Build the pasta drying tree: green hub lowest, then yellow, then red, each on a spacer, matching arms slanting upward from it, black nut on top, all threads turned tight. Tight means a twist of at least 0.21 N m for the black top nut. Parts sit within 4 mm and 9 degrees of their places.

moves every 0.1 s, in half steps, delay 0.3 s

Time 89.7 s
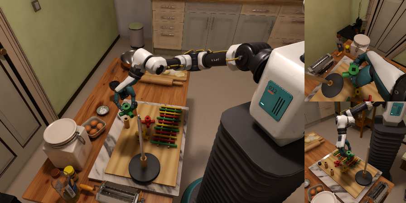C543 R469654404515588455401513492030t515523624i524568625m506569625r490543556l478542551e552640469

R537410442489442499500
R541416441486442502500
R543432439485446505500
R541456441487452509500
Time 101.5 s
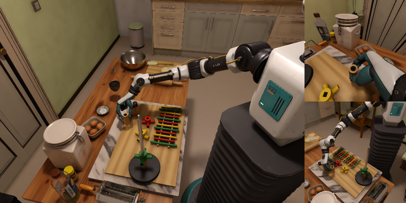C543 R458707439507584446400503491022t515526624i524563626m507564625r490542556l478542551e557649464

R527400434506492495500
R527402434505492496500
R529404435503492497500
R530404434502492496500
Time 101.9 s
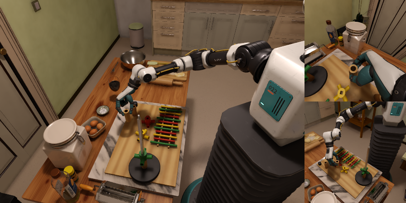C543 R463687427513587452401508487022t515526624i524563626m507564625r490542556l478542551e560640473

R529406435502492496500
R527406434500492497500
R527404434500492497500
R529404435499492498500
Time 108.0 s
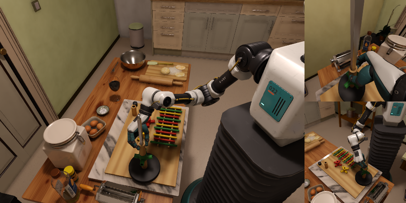C543 R485686375520584450408498460025t516524625i524564626m507564625r490543556l478542551e568671440

R483478547503496500500i500504500r500499503l501499505
R483494563502490499500r500500502
R483514575499484498500i500499500r500500502l501499504
R487540583499482498500r500500502l500500502
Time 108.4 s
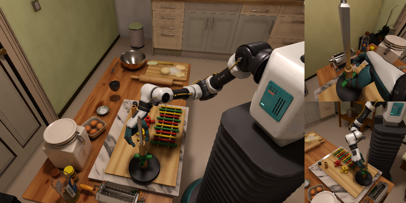C543 R483684380520584450409498460050t515514625i524580625m507578625r490541560l478540555e565667448

R493558577499480498500r500500502
R499572569499478498500r500500502l500500501
R501576565499478498500r500500502
R503580564499478498500
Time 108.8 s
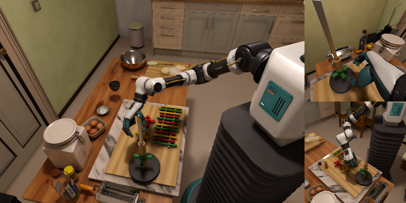C543 R479687396526584452413499451050t515514624i524579625m507580625r490541563l479539559e562653463

R501578562499480498500
R501574560499484498500r500500501
R501562552500486497500
R503546537502490499500
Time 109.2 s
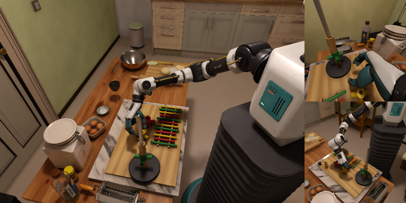C543 R479703410534583455421499438050t515514624i524579625m507580625r490540565l478539560e559653462

R501528523500494500500
R502512511
R501502504
hold
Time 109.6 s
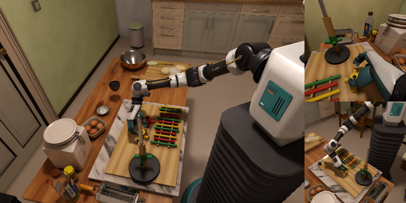C543 R480716421540582458428499431050t515514624i524579625m507580625r490540566l478539560e553655455

hold
hold
hold
hold
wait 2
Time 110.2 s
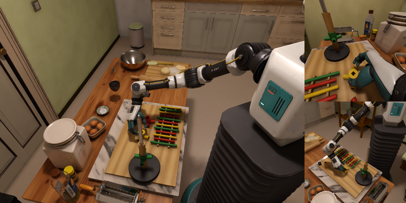C543 R479718423540582458429499430050t515514624i524579625m507580625r490540566l478539560e552655454

R504496499
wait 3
R502512499503500500500
R501530502
R503532500
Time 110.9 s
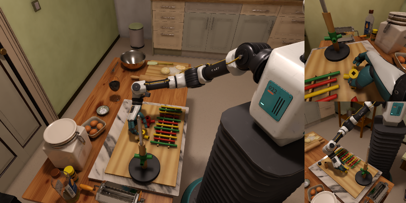C543 R480718423540582458429499430050t515514624i524579625m507580625r490540566l478539560e552655454

R502524499
R503510497
R503502497
hold
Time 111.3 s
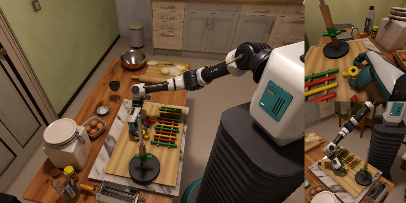C543 R480724424540582459429500430050t515514624i524579625m507580625r490540566l478539560e550656451

hold
Rt500505500i500495500m500495500
hold
Rt500505500i500495500m500495500
Rt500504500i500495500m500495500
Rt500504500i500495500m500495500
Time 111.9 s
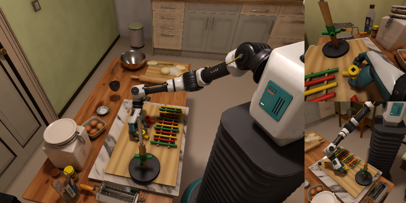C543 R480725424540582459429500430049t515515625i524578625m507579625r490540566l478539560e549657450

Rt500504500i500495500m500495500
Rt500505500i500495500m500495500
Rt500505500i500495500m500495500
Rt500502500i500499500m500499500
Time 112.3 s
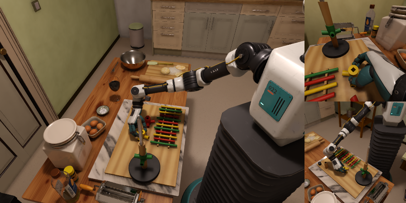C543 R480725424540582459429500430036t515521625i524571625m507571625r490540566l478539560e549657450

Rt500507498i499498499m500498498r500500499l501500499
R502494499t501510498i499497499m499497498r500500497l501500497
R502484499
R502476499t501509498i500494499m500495499r500500497l501500497
R503480497r500500497l501500497
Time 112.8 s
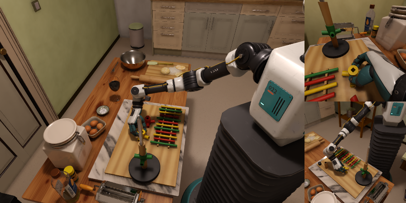C543 R480725424540582459429500430031t515522625i524569626m507569626r490540566l479539560e549657450

hold
Ri499495499r500500497l500500498
hold
Rr500501497l500500498
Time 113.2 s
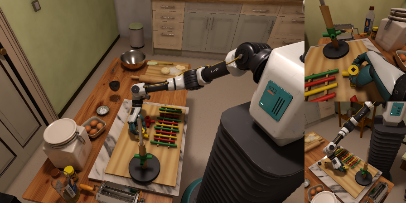C543 R480722424540582460429500430030t515523624i524568625m506568625r490540562l479539556e551656452

R502484499
R503466495502500499500
R502444487503502497500r499501498l500501499
R503424473506504498500
R504408465507506496500
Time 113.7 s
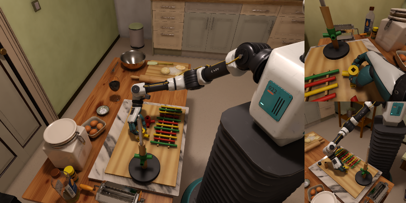C543 R480722423540582459429500430030t515523624i524568625m507568625r490541558l479539553e551656452

R506398458507508496500r500501499l500501499
R506394458507508496500
R506392458507508496500
R506392458507510496500
